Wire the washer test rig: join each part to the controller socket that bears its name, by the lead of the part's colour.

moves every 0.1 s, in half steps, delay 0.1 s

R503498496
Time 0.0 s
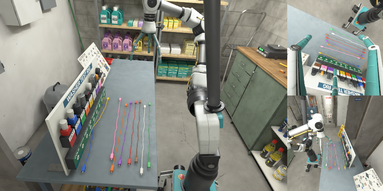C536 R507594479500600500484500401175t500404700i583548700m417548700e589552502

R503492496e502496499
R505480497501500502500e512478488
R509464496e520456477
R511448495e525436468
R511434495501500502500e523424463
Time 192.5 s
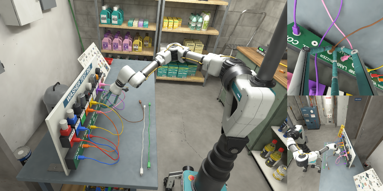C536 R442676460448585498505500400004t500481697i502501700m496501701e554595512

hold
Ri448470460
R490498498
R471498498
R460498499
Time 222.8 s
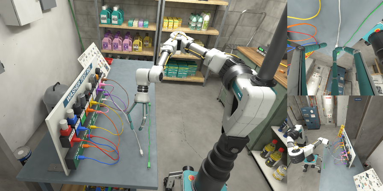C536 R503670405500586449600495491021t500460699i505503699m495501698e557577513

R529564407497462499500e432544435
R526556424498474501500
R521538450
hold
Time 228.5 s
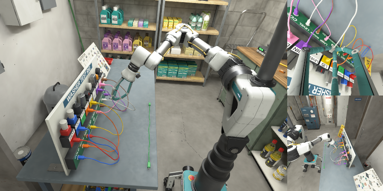C536 R462643440451586487524499403005t500480697i503501699m496501699e561565513

R414504509504536503500e442498447
R427506505
R453502502501512502500
hold
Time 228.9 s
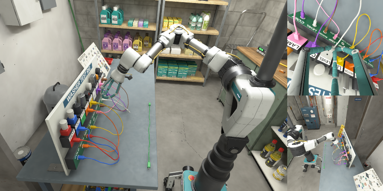C536 R447644444449586499503500400005t500480697i503501699m496501699e552565505

hold
hold
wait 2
R496498495500498500500
R489498494
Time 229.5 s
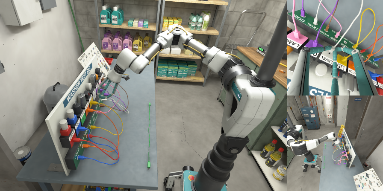C536 R444644444449586500500500400005t500480697i503501699m496501699e550565503

R484498494
R485498496
R486496498
R486496498
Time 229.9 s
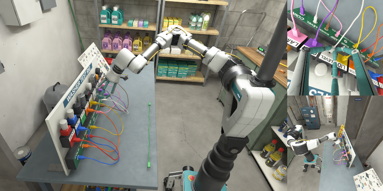C536 R442645444449586499501500400005t500480697i503501699m496501699e549566502

hold
Rt500531488i458476472m542477472
Rt500535485i454474467m546474468
Rt500538483i450472462m550472463
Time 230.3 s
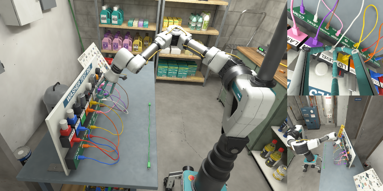C536 R441644444449586499501500400005t500481697i503501699m497501699e548566501

hold
hold
R475498498
R458500500
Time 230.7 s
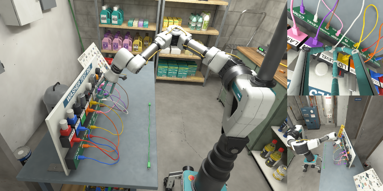C536 R440644444449586499501500400004t500482697i503502699m497502699e548566501

R457500498
R466498498501498502500i449471462
R488500497
R499500498
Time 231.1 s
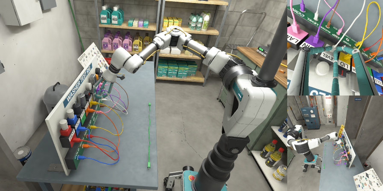C536 R438644444450586500500500400005t500482696i506501700m501502698e546567499

R503500496m546471465
hold
hold
hold
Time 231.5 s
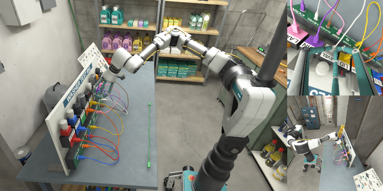C536 R438644444449586500501500400004t500482696i506501700m500502698e546567500

hold
Rt500483501i497500498m497500500
hold
Rt500482501
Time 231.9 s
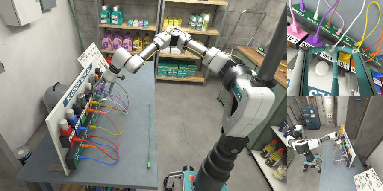C536 R438644443449586499501500400009t500475696i506501699m498501699e546567500

Rt500488500m500500499
Rt500498500
Rt500504500
hold
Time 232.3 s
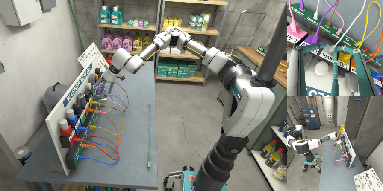C536 R438645443449586499502500400020t500461697i507502699m497502698e546567500

Rm500498499
Rt500501500
Rm500497499
hold
Rm500497500
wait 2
R508482498m501497500e504488500
R521466497500502500500
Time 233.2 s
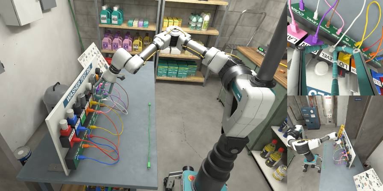C536 R438645443449586499502500400017t500465697i507502699m497502698e546567500

R541452498500508500500m502497499
R562452504500516500500t500499501m503498498
R577470515500528500500t500497502m502501499
R586496524500538500500t500496502m502502499
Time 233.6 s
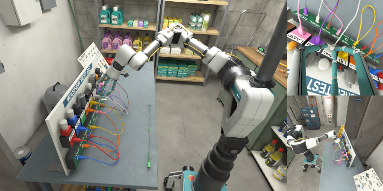C536 R444638444448586502497500400018t500465698i506502699m496499698e550563502

R588518532500546500500t500497501e529498529
R586530537498550501500e525502526
R583534541498552501500t500499500m502501500
R582540543500552500500t500499500
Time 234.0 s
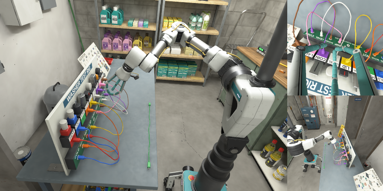C536 R458641450450586513472499404020t500461699i505502699m495501698e555562506

R581542546500552500500
R579544547500552500500
R579542547501552502500
R577542548501552502500
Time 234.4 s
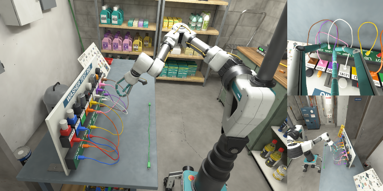C536 R469647458454585525449498414021t500460699i505503699m495501699e557564510

R576542549501552502500e512518516
R574542550498552501500
R574542550498552501500
R575544551500552500500
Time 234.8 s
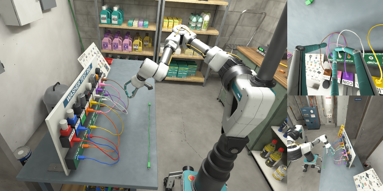C536 R483655468464585538425497434021t500460699i505503699m495501699e559567512

R575544551500552500500
R573544552500552500500
R573544552500552500500e521524521
R571546553501552502500e524524522
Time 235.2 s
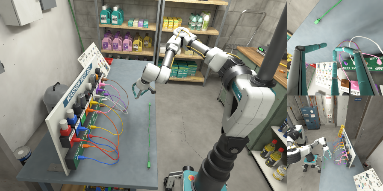C536 R494661476474585545411496455021t500460699i505503699m495501699e561571515

R568546552501552502500
R568548552499552503500
R567554550498552501500
R563558550498550501500
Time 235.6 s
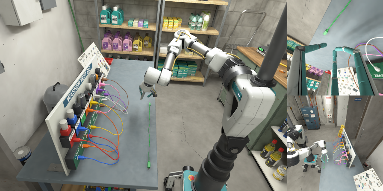C536 R507670486488585551401495485021t500460699i505503699m495501699e565575519

R554562541500540500500
R543560531500528500500
R528542518e511520508
R515524508
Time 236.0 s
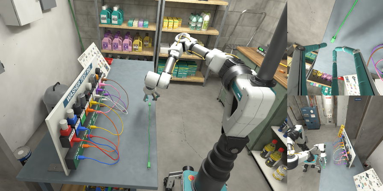C536 R516680493499586551400495507021t500460699i505503699m495501699e568581522

hold
hold
hold
hold
R499510498t500504500i497499501m503500501
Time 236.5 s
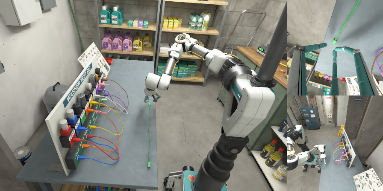C536 R517683494500586551400495508021t500460699i505503699m495501699e569582522

R499524498
R499538498502502499500t500504500e492534497
R501542497t500504500e495546498
R501538497t500504500
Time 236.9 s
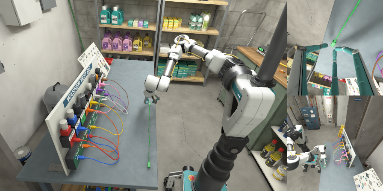C536 R517687494500586552400495509018t500465699i505503701m495501700e568584521

R501532497t500504500
R501520497t500504500
R501512497t500504500
Rt500504500
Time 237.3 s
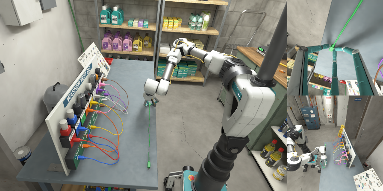C536 R516692494501585552401495509014t500470699i505503701m495501700e567590521

Rt500504500
Rt500504500
Rt500504500
Rt500499500
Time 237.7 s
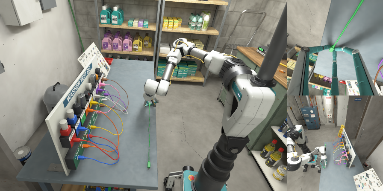C536 R516692493501586552401495509010t500475699i504502700m495501700e566590521

Rt500509498i486492494m515493494
Rt500519494i474485486m527486486
Rt500523492i470483482m532484482
Rt500517494i475487486m526487486
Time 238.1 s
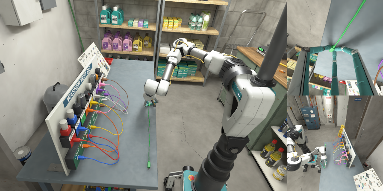C536 R516692494501586552401495509007t500478699i503501700m496500700e567590521

Rt500517495i475487487m527487486
hold
R501484497500498500500t500525491i465481479m537481478
R500466496500494500500t500527490i463479477m539480476
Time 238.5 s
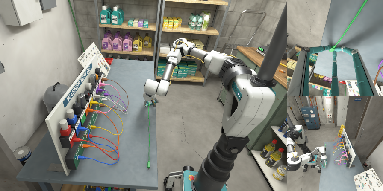C536 R516692494501586552401495509006t500479698i503501699m496500700e567590521

R496440491500488500500t500527490
R491416485500480500500t500527490i463479476m540479475
R486398474500470500500e520454510
R480384461502462499500e513446505
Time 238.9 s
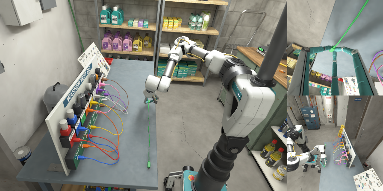C536 R515683492497586551400495502005t500480697i502501699m496500700e569587522

R472380445502458499500e500444496
R468382431502454499500e489440485
R463390416502454499500e473444475
R462400403502454499500e465444468
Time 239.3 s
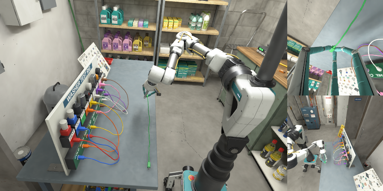C536 R510665484485585550402495478005t500480697i502501699m496500700e569578522

R461412392502454499500
R460422386502452499500
R460434380501452497500
R462444375501452497500e444464442
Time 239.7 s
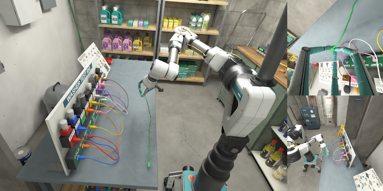C536 R502651467473585545411496454005t500480697i502501699m496500700e562570515

R462458370501454497500e442464437
R460468366502454499500
R459480365500452500500
R457494365500452500500
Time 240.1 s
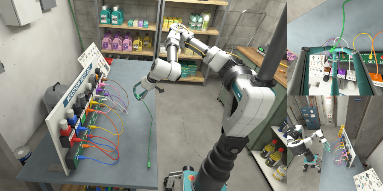C536 R495645446464585538426498433005t500480697i502501699m496500700e552563505

R454516372500452500500
R446538384500452500500e449522442
R434560410500452500500
R421578444500452500500t500529489i460478474m542478473
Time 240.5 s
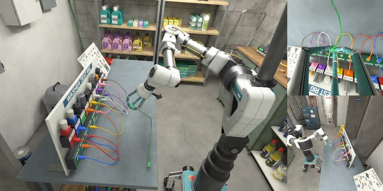C536 R486648426455585527446499416005t500480697i502501699m496500700e542564493

R409588480500452500500t500533487i456475470m546475469
R401588511500452500500t500537484i452473465m550473463
R394582529500452500500t500538483i450472462m552472461e512558534
R388574539500452500500e513550532
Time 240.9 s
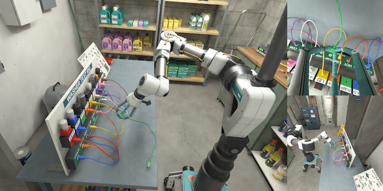C536 R472662421451586515469499405004t500481697i502501699m496500700e539573491

R385564538500456500500e507540519
R387552533501460502500e502532508
R400540522501468502500
R417530512501478502500
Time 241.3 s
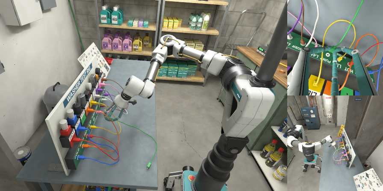C536 R453672426449586504492500400004t500481696i502502699m496501700e540579495

R442520507
R468510502500494500500t500530489i458475472m545476470
R487502500t500525491i463478476m540479475
hold
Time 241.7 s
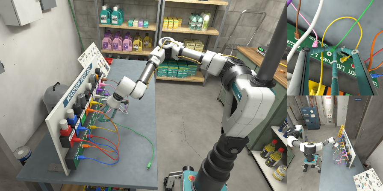C536 R444676428449586500500500400004t500481697i502502699m496501700e538582493

R501498497499500503500
hold
hold
R502496499500500500500
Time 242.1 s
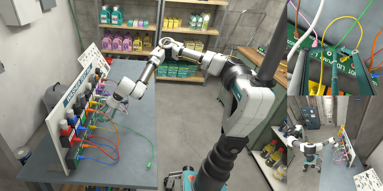C536 R444676427448586500500500400004t500481697i502502699m496501700e538582493

hold
hold
R499498498500498500500
R495498498502488499500
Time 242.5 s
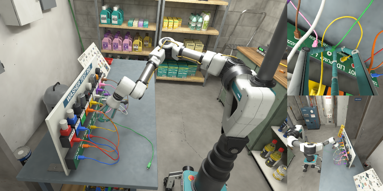C536 R444676428448586500500500400004t500481697i502502699m496501700e538582493

R490498498501478497500
R486496498501478497500
R484496499
R484498499
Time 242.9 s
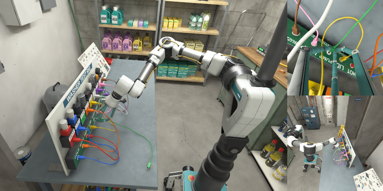C536 R442676427450586495510500400004t500481697i502502699m496501700e538582493

R486498498
R492498497
Rt500528490i461477474m542477473
Rt500532487i456474469m546475468
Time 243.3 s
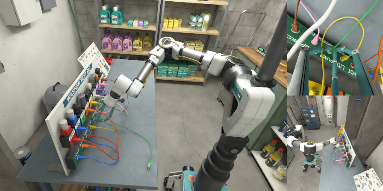C536 R440676427450586494511500401004t500481697i502502699m496501700e538582492

Rt500536485i452472465m550472463
Rt500537484i450471462m552471461
hold
R493498499
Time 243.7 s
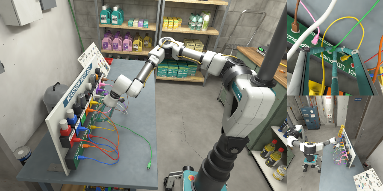C536 R440676427450586494511500401004t500481696i502502699m496501700e538582492

R475498498
R458500500e485504476
R458500500e485502476
R467498500
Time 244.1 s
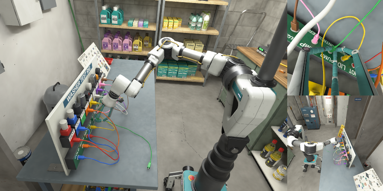C536 R438676427450587494511500401004t500482696i502503699m497502700e537582491

R488498497
R498498496
R501498497
hold
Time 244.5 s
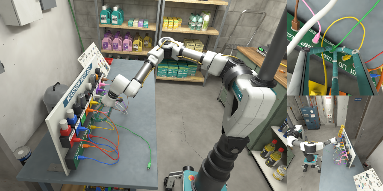C536 R438676427450587495511500401004t500483696i503502699m497502700e536581490

hold
hold
hold
Rt500483501i500499499m500500498
hold
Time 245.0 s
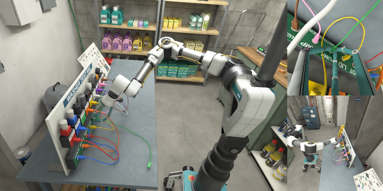C536 R438676427450587494511500401004t500482696i503502699m497502700e537581491

Rt500482501
Rt500487501m502500499
Rt500497500i497499498m503499498
Rt500503500
